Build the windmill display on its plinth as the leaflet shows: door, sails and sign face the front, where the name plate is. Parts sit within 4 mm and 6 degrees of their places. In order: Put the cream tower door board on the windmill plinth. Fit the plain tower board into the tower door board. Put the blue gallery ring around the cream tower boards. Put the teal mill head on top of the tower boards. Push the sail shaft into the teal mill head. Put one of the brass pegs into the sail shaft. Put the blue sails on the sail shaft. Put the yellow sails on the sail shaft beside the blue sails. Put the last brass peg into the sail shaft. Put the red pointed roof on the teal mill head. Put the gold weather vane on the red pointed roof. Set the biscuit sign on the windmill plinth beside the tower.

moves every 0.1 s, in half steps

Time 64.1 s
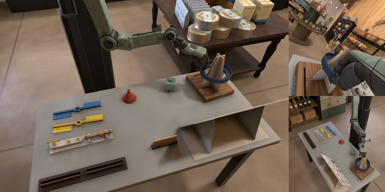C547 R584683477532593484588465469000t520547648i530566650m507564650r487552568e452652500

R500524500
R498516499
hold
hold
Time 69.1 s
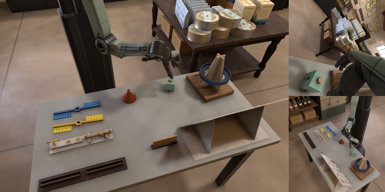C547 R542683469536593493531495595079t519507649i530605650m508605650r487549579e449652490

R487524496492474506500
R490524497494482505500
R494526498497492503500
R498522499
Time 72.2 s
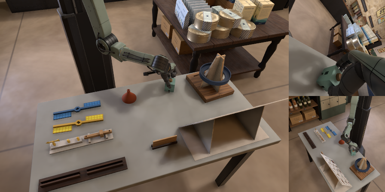C547 R540704468534594494518500598057t520518649i530594650m508594650r487549579e450652490

Ri500495500
Ri500499500
Rt500511499i500495499m500495499r500500499
Rt501521497i499491498m500490497r500500496
Rt502528495i499487498m500487497
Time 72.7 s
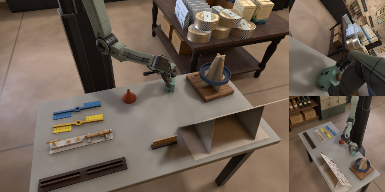C547 R540704468534594494518500598054t520520649i530592650m508592650r487549578e450652490

Ri499487498r500500496
R500490500t502527495i499486498m500486497r500500497
R500470500r500500497
R500458500t502527494r500501497
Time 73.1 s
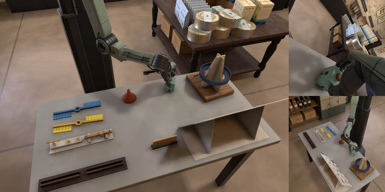C547 R540701468534594494518500598052t520520649i531591650m508591650r487549573e450652490

R500454500
R500464500r500501497
R500484500
Rr500501497
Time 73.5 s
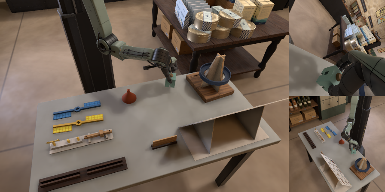C547 R540694468534594494518500598052t520520649i531591650m508592650r487550569e451652489

hold
hold
R516476503500508500500
R534452506500518500500
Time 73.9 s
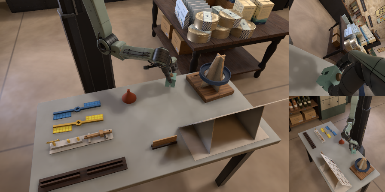C547 R542692468534594493520500598052t520520649i531591650m508592650r487551567e451651489

R551434505501526498500
R563424501503532499500
R566416502503534499500
R566414504503536499500
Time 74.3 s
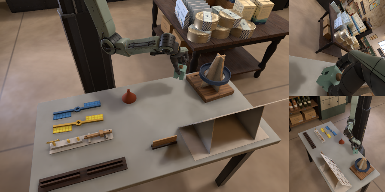C547 R554676469531594486542499591052t520520649i531591650m508592650r487551567e458650487

R565412507503536499500
R565412512501536498500
R567416512498536499500
R569418513498536499500
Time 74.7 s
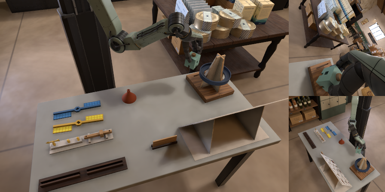C547 R567659470527594479563499577052t520520649i531591650m508592650r487551567e470646486

R574420512498536499500
R581426510498536499500
R589436504498534499500
R592446499499532497500
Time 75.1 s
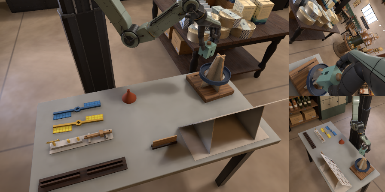C547 R584642472519594472582500557052t520520649i531591650m508592650r487551567e487637487

R593464491499530497500
R584480486498526499500
R552506489498516499500
R521524494499508497500
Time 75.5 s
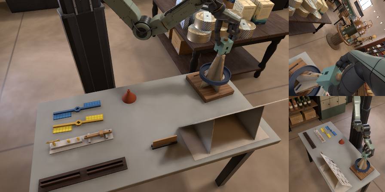C547 R604636470511594468593501537052t520520649i531591650m508592650r487551567e500627488

R503528497
R498518499
R498512499
R498508499
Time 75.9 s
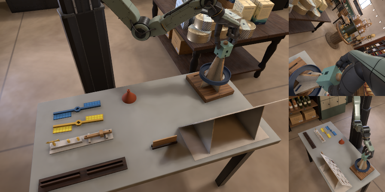C547 R604640470512594467593500536052t520520649i531591650m508592650r487551567e498629488

R498506499
hold
hold
hold
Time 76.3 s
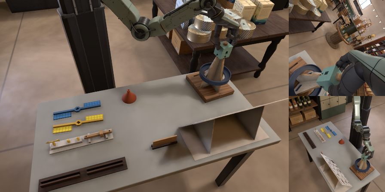C547 R604642470512594467593500536052t520520649i531591650m508592650r487551567e498629488

R500502500
R499508502501500498500
R497514501
R498514499
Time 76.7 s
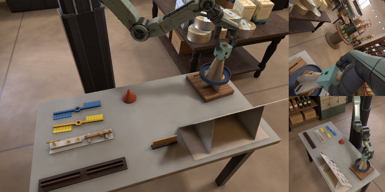C547 R604643470513594467593500536052t520520649i531591650m508592650r487551567e497630489

R498518499
R500520500
R500512500
hold
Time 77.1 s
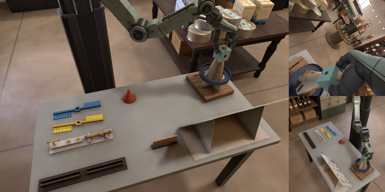C547 R604647470513594467593500536052t520520649i531591650m508592650r487551567e495631489

hold
Rt502521496i499489498m499490497r500501500
Rt500507499i500496499m500496499
Rt500499500i500501500m501500500r500499500
Rm500501500r500499500
Ri500501500m500501500
Rt500500499i500501500m500501500
Rt500498500i500503500m500503500
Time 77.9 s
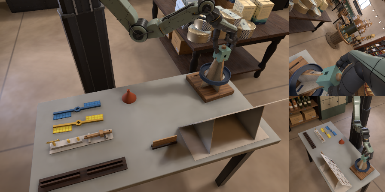C547 R604647470513594467593500536057t520518648i531594650m509594650r487551567e495631489

Rt500494500i500506500m500507500r500499503
Rt500491500i500508500m500509500r500499506
Ri500507500r500500508
Rr500499507
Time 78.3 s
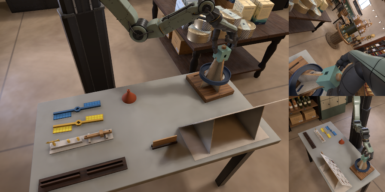C547 R604647470513594467593500536073t520510648i531602650m509603650r487550573e495631489

Rr500499506
R500498500
R500486500
R500470500
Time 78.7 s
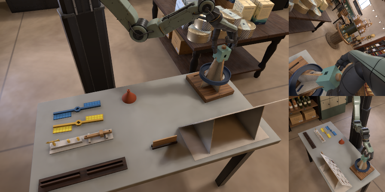C547 R604646470513594467593500536076t520508648i531603650m509603650r487549579e496631489

R500460500
R498456499
R500460500
R500472500
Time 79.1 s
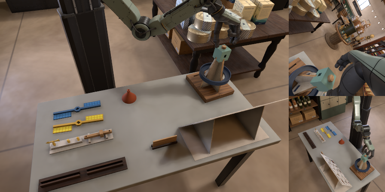C547 R604637470513594467593499536076t520508648i531603650m509603650r487549579e499628488

R500486500
hold
hold
hold
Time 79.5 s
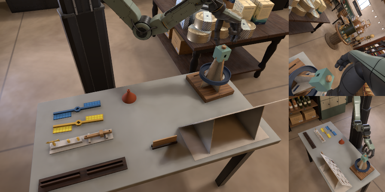C547 R604635470513594467593500536076t520508648i531603650m509603650r487549579e500627488

R477498487500508500500t499506501i500497500m499496500
R452496473500516500500t499509501i500493500m499493500
R430500462501522498500t500511500i500491500m500490500
R416508453501528498500t500510500i500490500m500490500
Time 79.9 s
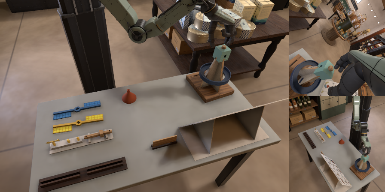C547 R595634465511594466597498526061t519517649i531597650m508596650r487549579e494632487

R411518449503530499500t500509500i500490500m500489500
R411526449501532498500t500509500i500489500m500489500
R413534450501532498500t500509500i500494500m500495500
R413538450500532500500t500503500i500494500m500495500
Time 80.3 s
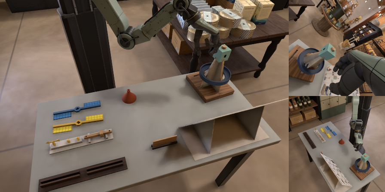C547 R573641452504594466600495500035t520529649i531584650m508584650r487549579e480641487

R414540453498532499500t500503500
R414542453498532499500t500504499i499496499m500496499
R415544451500532500500t500501500i500499500m500499500
R417544451501532498500t500501500
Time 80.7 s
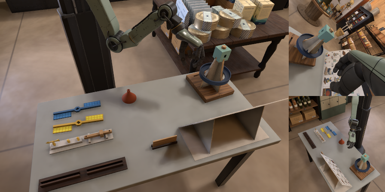C547 R554650441498594466597494475030t520532649i531580650m508580650r487549579e464648489

R416544453501530498500m500501500
R414542453500530500500
R415542451500528500500
R417540451503528499500
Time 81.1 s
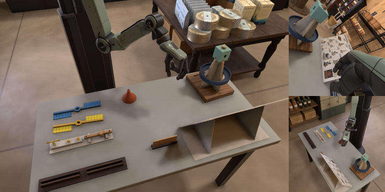C547 R535659430492595469589492455030t520532649i531581650m508581650r487549579e449652493

R417540451503528499500
R415538451502528501500
R415538451502526501500
R415538451503526499500
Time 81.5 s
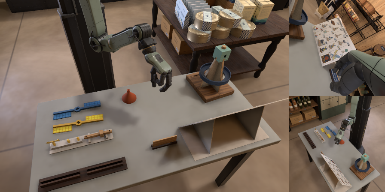C547 R516668419487596474577493437030t520532649i531580650m508581650r487549579e439654497

R415536451503526499500
R415536451503524499500
R413536448504524499500
R413536448504524499500
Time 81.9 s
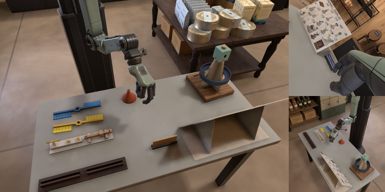C547 R496676408484597480564494423030t520532649i531580650m508581650r487549579e433654502

R415536451503524499500
R415536451503524499500
R413538448504524499500
R415538449504524499500
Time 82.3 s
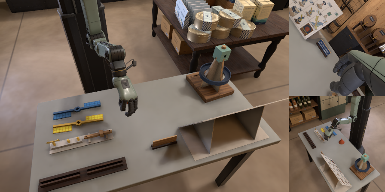C547 R477684397483598487549497413030t520532649i531580650m508581650r487549579e432654503

R415538449503524499500
R417538449503522499500
R422540455504522499500
R433538460504520499500
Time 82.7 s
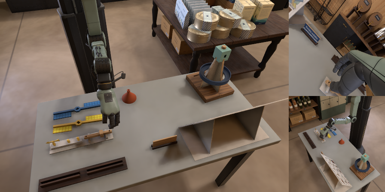C547 R459693387484598494533500406030t520532649i531580650m508581650r487549579e433654500

R456534472502514501500
R479530485500510500500
R493522496
R500516500
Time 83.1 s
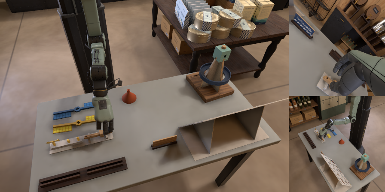C547 R455699385484599496527500404030t520532649i531580650m508581650r487549579e433654498

R502510501
R501506498
hold
hold
hold
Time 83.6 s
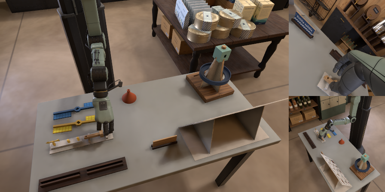C547 R455700384484599495527500404030t520532649i531580650m508581650r487549579e433654498

R499520502
R499538502
R500540500
R500532500
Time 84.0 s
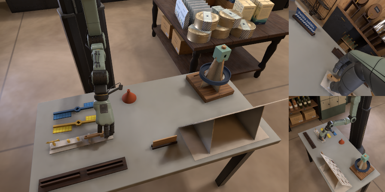C547 R455707384484599495527500404030t520532649i531580650m508581650r487549579e433654499

R500520500
hold
hold
hold
Rt500502500i500497500m500499500
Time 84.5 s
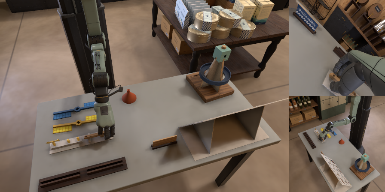C547 R455709384484599495527500404030t520532649i531580650m508581650r487549579e433654499

Rt500505500i500494500m500495500
Rt500505500i500494500
Rt500505500i500494500m500495500
Rt500505500i500494500m500495500
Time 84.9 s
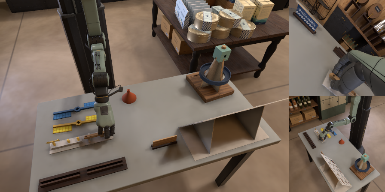C547 R455709384484599495527500404020t520537649i531575650m508576650r487549579e433654499

Rt500504500i500494500m500495500
Rt500505500i500494500m500495500
Rt500505500i500493500m500495500
Rt500500499i499499499m500495500
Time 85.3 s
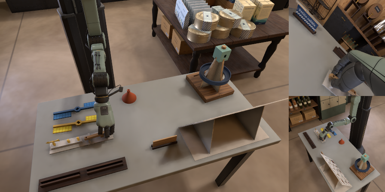C547 R455709384484599495527500404009t520541649i532568651m508570650r487549579e433654499

Rt500507498i499495498m500498499
Rt502518494i498492496m500494496r500500497
Rt503528490i497487495m499491494
R500496500t503528489m499489494r500500496
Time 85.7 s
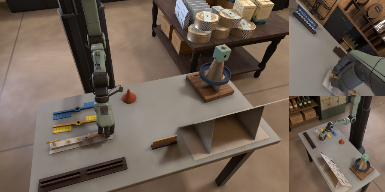C547 R455709384484599495527500404007t519542649i531567650m508569649r487549577e433654499

R500482500i497486495r500500497
R500468500r500500497
R500462500r500500497
R500462500r500501497
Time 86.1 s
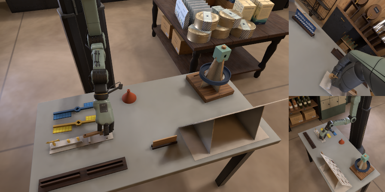C547 R455703384484599495527500404006t519543648i531567650m508569649r487549573e433654499

R500476500t504526490r500501497
hold
Rr500501497
hold
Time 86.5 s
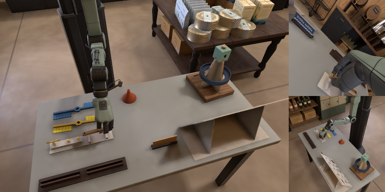C547 R455700384484599495527500404006t519543648i531567651m508569649r487550569e433654499

R503500503
R518494516500494500500r500501499
R537486535500488500500
R555478553500480500500
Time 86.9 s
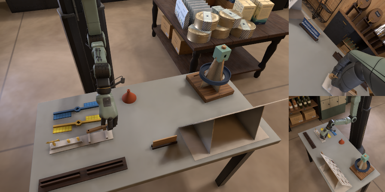C547 R461698390484599494534500406006t519543648i531567651m508569649r487551568e433654501

R567474562501476498500
R571474568501474498500
R573474569503470499500
R573474569503470497500
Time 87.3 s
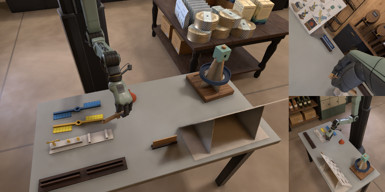C547 R474693403485599491550500414006t519543648i531567651m508569649r487551568e430654509

R573474569503470497500
R573472569503466497500
R575472569503466497500
R575474567501466496500
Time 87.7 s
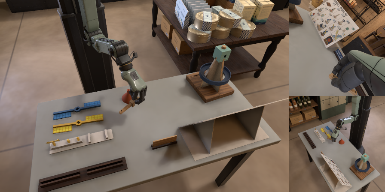C547 R493686420490599489572500431006t519543648i531567651m508569649r487551568e426653512

R575474567501466496500
R575474567503468497500
R575472567503468497500
R574472567503468497500
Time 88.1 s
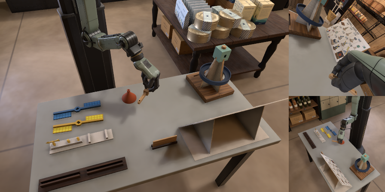C547 R509681435494599487587499450006t519543648i531567651m508569649r487551568e425653509

R575472567501470496500
R575472567501472496500
R575472569503472497500
R575472569503474497500
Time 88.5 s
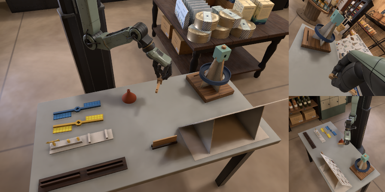C547 R526674451498599486595498470006t519543648i531567651m508569649r487551568e429654504

R573472569501476498500
R573474569501476498500
R575472569503476497500
R575472569503478497500
